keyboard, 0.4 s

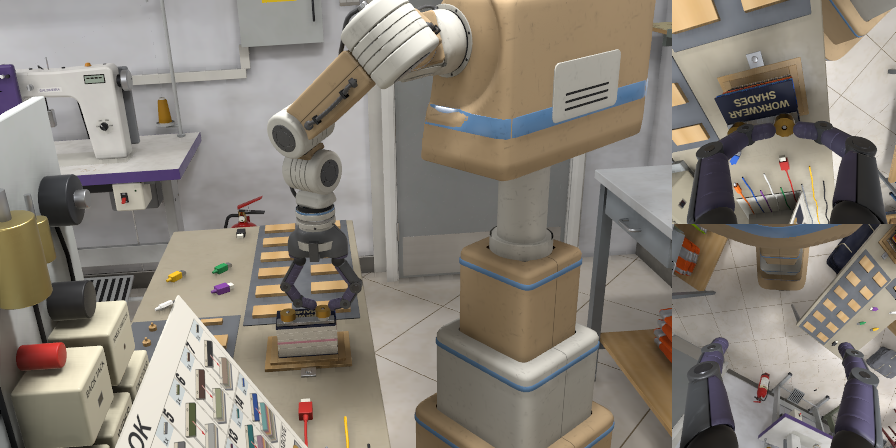R 154 96 1488, 0 100 0, -79 0 -61, 126, tips 0 -74 146, 0 74 147. L -51 536 955, 0 100 0, 99 0 -14, 18, tips 0 18 130, 0 -16 130. Base. Camera 623, -2 38 93, 100 6 0

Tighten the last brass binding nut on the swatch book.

L> f1 e48 x15 thumb 0 -1 0 index 0 1 0
